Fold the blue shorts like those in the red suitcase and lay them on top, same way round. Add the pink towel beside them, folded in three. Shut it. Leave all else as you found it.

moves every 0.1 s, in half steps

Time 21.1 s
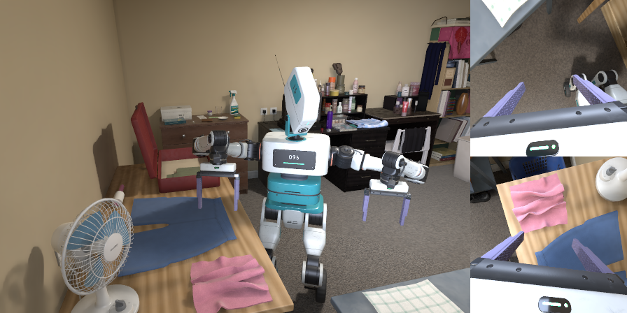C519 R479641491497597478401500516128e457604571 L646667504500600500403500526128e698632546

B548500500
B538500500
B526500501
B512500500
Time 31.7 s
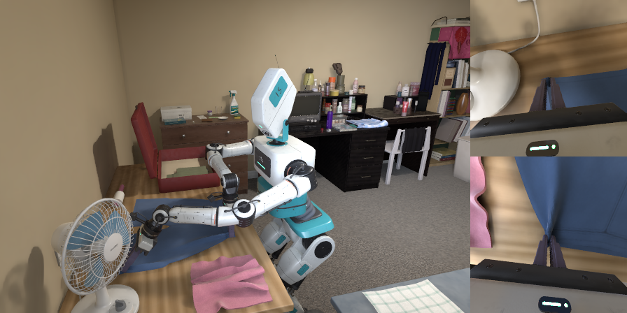C519 R491694527500600500477500597007e470620599 L389693474440579486477500597011e504642488

L498510499500500500495
L500510500500500500495
R502506501501500498500 L500510500
hold
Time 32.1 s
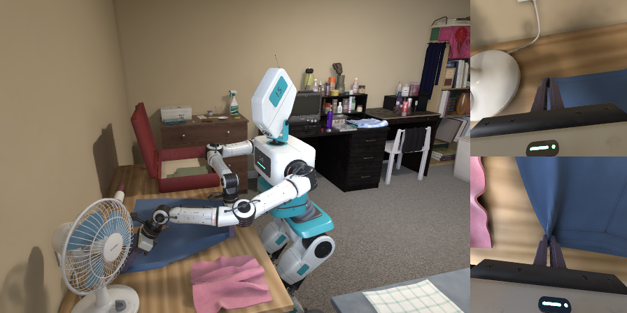C519 R491694527500600500478500597007e470620599 L389693474440578486477499597008e504643488

hold
L498510499
hold
R502508501
hold
L498512499
R502506501
L500510500
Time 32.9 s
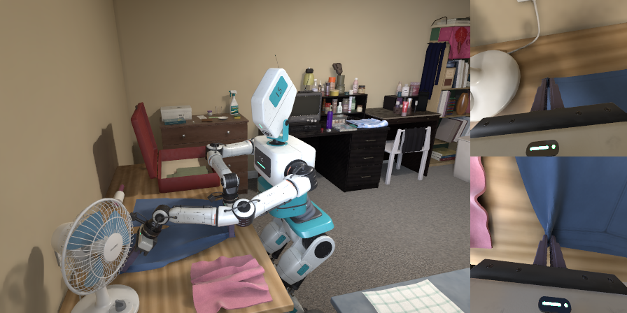C519 R491694527500600500478500597007e470620599 L388693474440578486477499597008e504642488

hold
L498512499
hold
hold
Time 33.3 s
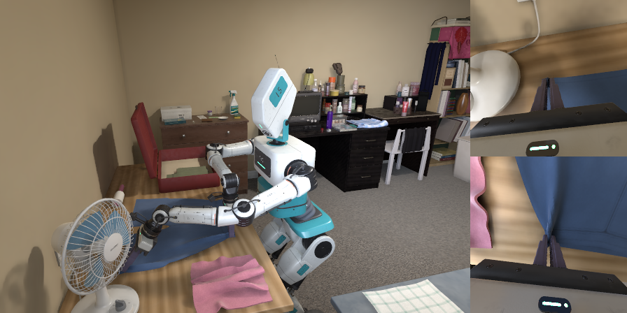C519 R491694527500600500478500597007e470620599 L388693474440578486477499597007e504642488

R502508501
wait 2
R501500504 L498500506
R502492509 L498488514
R502480513 L498470522498500499500
R501470517 L498454529
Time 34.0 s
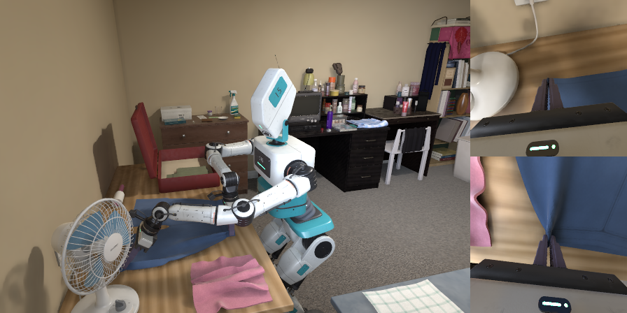C519 R491692529500600500478500597007e469619601 L388690477440579486477500597005e504641488

R501470519498498499500 L499450531
R503470520498496499500 L499450531
R502470521496496499500 L499450531499500502500
R504472524494494498500 L501450532499500504500
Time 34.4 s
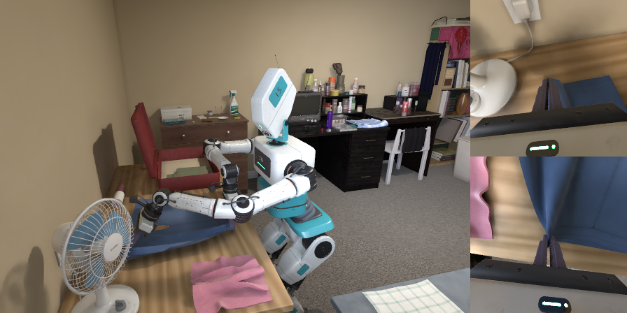C519 R491685533500600498475502597007e467616606 L388678484440578485477500597004e503638488

R502474523492492498500 L501450532499500504500
R502474521492492498500 L501452532499500504500
R504474524492494498500 L503452532498500506500
R504474524492492498500 L503452532500500506500
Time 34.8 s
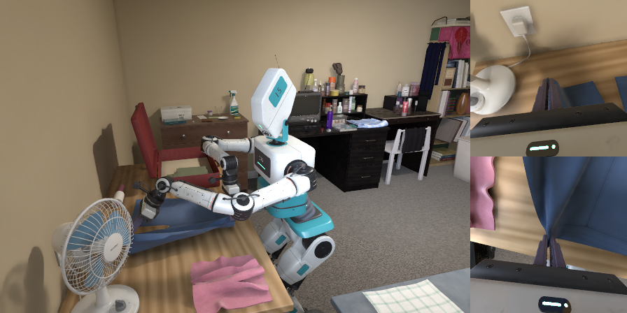C519 R492679539502600491470509595007e463614614 L389667491437576484477501597004e503635488

R502476523492492498500 L501452532500500506500
R502476523490492497500 L501452534498502506500e498482501
R504474524490492497500 L503452534498502506500e498478499
R504474522492492498500 L504454530498500506500
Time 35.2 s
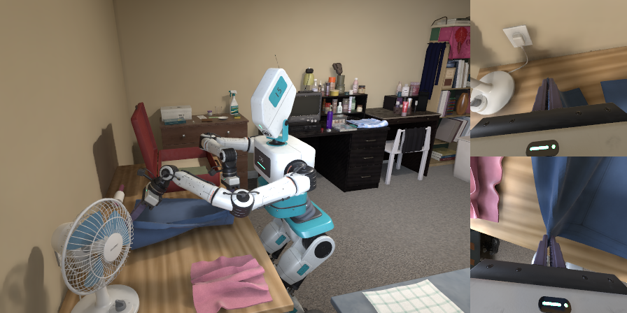C519 R492674544504599484464517592006e460613624 L389656498433573484477500597004e502631488

R503480518494494498500 L504464524
R501486513496496499500 L501474519499500502500
R500494508498496499500 L499486510499500502500
L499496502
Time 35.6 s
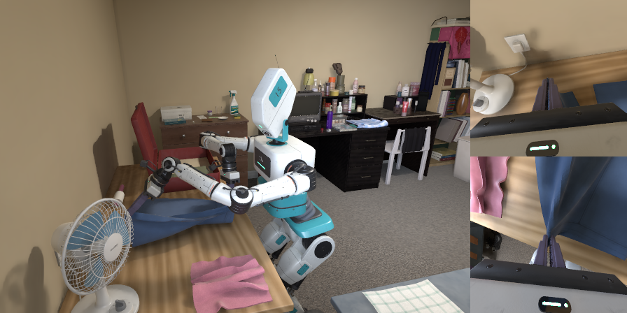C519 R492670547505598480461520590006e459612629 L390650502432571483477501597004e501629489

hold
hold
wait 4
R502496501 L499496502
R499494502 L499492504
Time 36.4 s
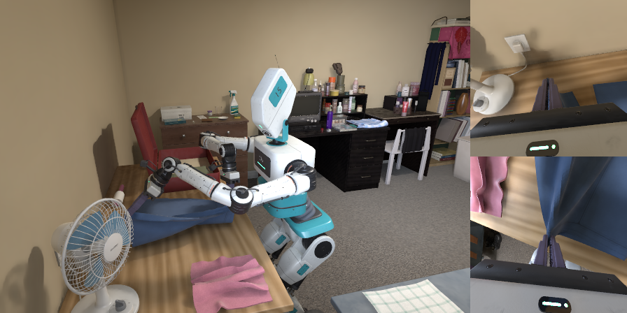C519 R493670547505598480461520590006e459612629 L390650502432571484477501597004e501629489

R499490504 L496486505501500502500
R499488504500502500500 L496482507
R499490504 L498484508
R499494504 L498490506
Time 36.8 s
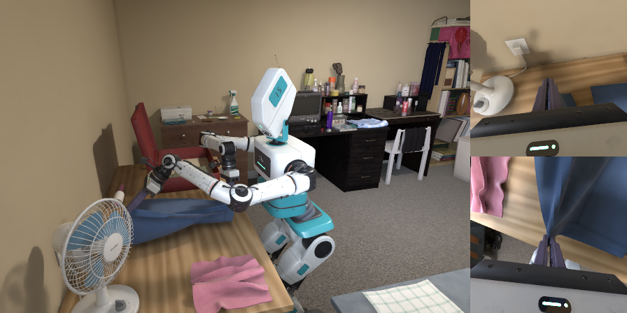C519 R492668548505598480462520590006e459611630 L389647504431571484477500597004e501627490

R499496502 L498496501
hold
hold
hold
hold
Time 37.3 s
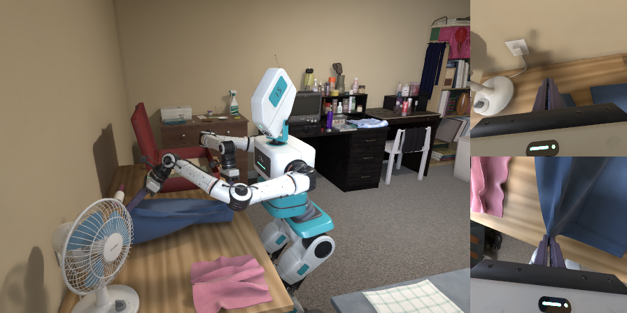C519 R492668548505598480462520590006e459611630 L389646504431571484477500597004e501627490

L500500500 B501500497
B503500486
B505500470
R499500502 L499500504 B508500454
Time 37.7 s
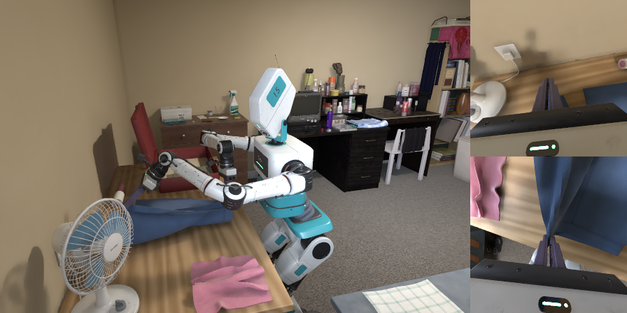C519 R488668552504598480467520592006e460611634 L382646515430571489483500599004e495627493

L498500506 B510499443
R499500502 B512499436
B512499434
B512500436
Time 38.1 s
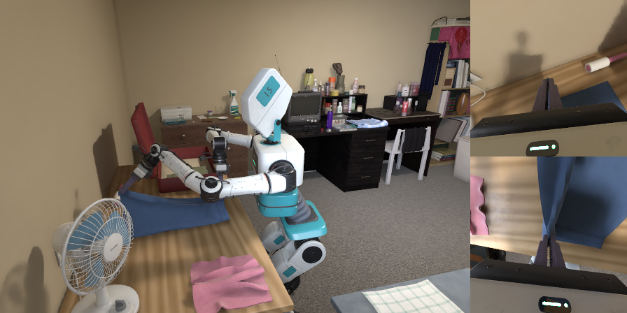C519 R478668567500598480486520597006e466611652 L366647552429571502503500600004e473627508

B510500443
B508499454
B506499468
L501498498 B503500484
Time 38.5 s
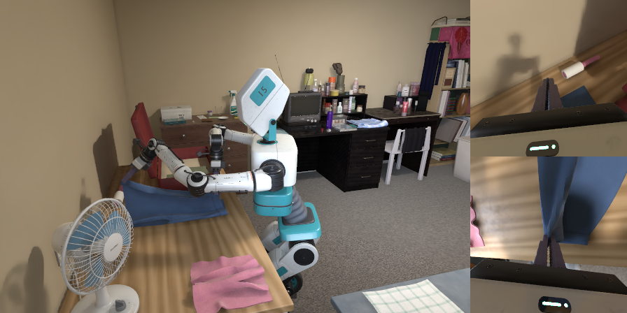C519 R472668578497598479499520598006e473611665 L360647577430571511516500599004e459627521

R501500498 L500500494
hold
hold
hold
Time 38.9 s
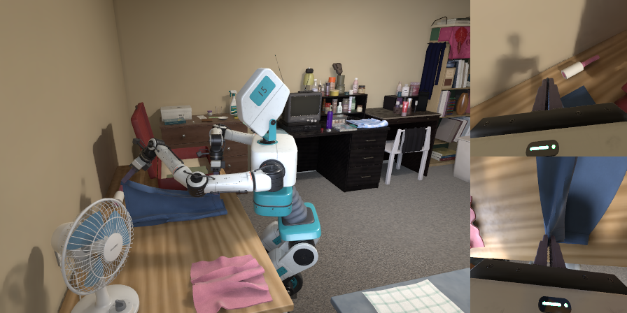C519 R473668577497598480499520598006e473611666 L360647576430571511516500599004e458627521

hold
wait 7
R503496497500498500500 L502494492500498500500
R506492493502494499500 L507486481500496500500
R510486488504490499500 L512478472500492500500
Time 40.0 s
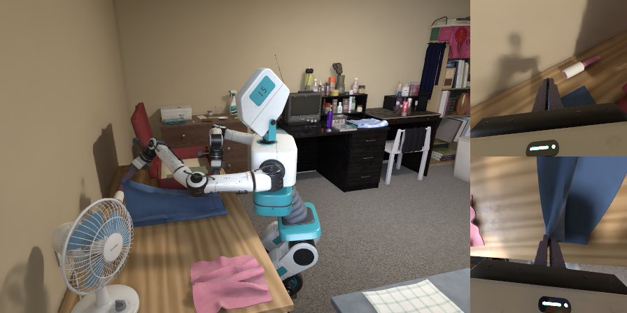C519 R473667577498598480497520598006e473611664 L361645574430571510514500599004e459627519

R511484484504490499500 L514474466500490500500
R512482487502488499500 L513472462500490500500
R513482485502488499500 L513472462500492500500
R511482484504488499500 L515472463500492500500
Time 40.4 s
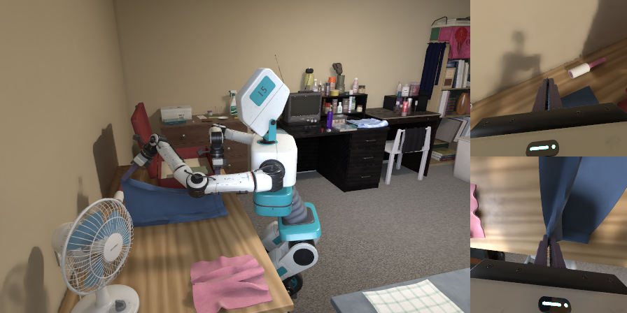C519 R476663574500598483488517598006e473608659 L364639566429571505507500600004e459625515

R513484483504488499500 L515472461500490500500
R513486483502490499500 L516476459500490500500
R513490483502492499500 L515480461500492500500
R514492479502494499500 L514484458498494499500
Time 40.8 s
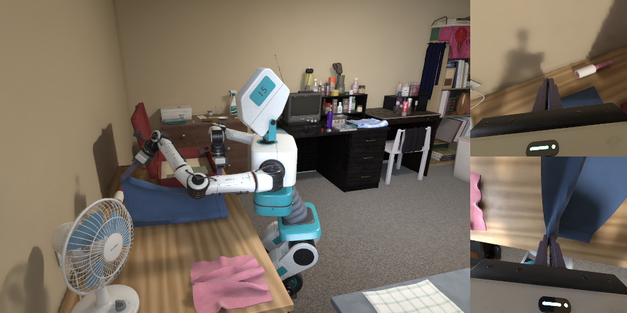C519 R479660570503599486480515597006e473606653 L368634557429571501500499600004e460624509

R513496477502494501500 L515486456498496499500
R513498477500496500500 L515490454500498500500
R512502479500498500500 L513496454500498500500
R512504479 L513500454e513500462
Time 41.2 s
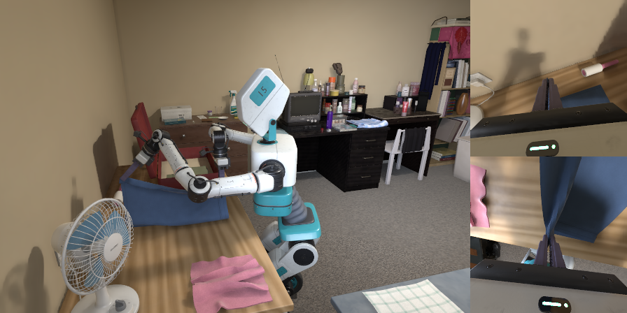C519 R481659565503599486478514596006e473605648 L371632547429571499498500600004e463624502

R513504477 L515500454
R513504477 L515500454
R512504479 L513502456
R509502484 L510500465
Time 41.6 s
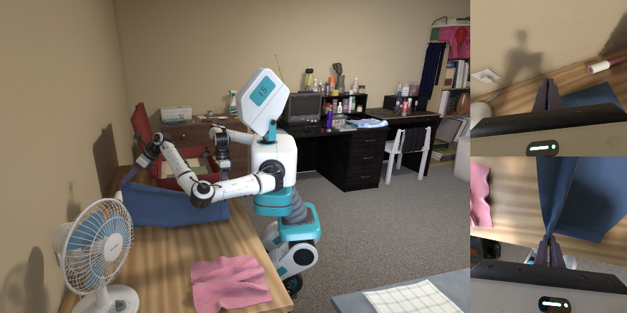C519 R484660560503599487478514596006e473605642 L375632537429571499498500600004e466625493

R508502488 L507500475
L503500488
R502500499
hold
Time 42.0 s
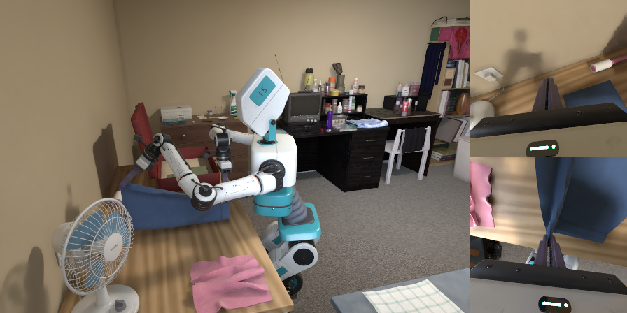C519 R485661558503599486478514597006e473605641 L376632534429571499498500600004e468626491

hold
hold
hold
hold
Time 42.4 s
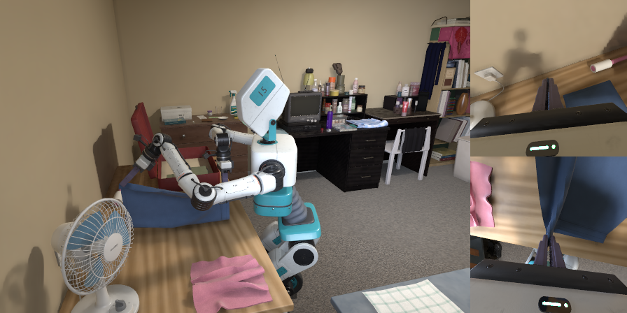C519 R485661558503599486478514596006e473605641 L376632534429571498498500600004e467626491

hold
hold
hold
hold
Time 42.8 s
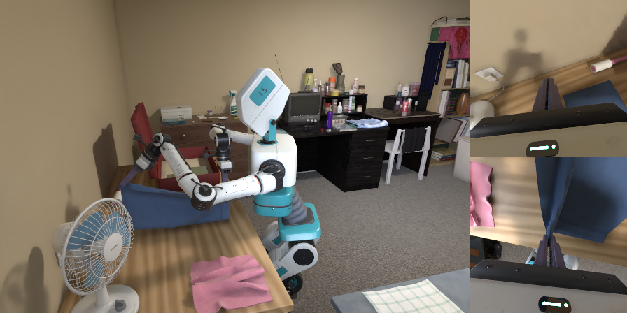C519 R485661558503599486478514596006e473605641 L376632534429571498498500600004e467626491

hold
hold
hold
hold
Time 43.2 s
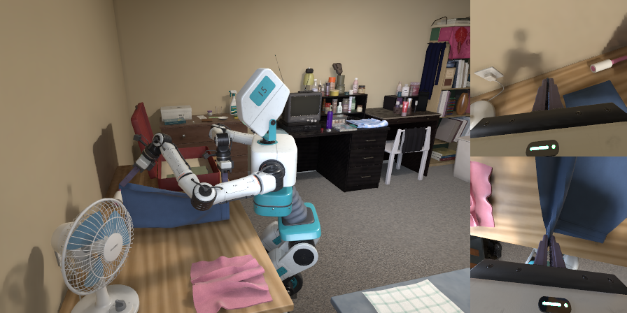C519 R485661558503599486478514596006e473605641 L376632534429571498498500600004e467626491

hold
hold
hold
hold
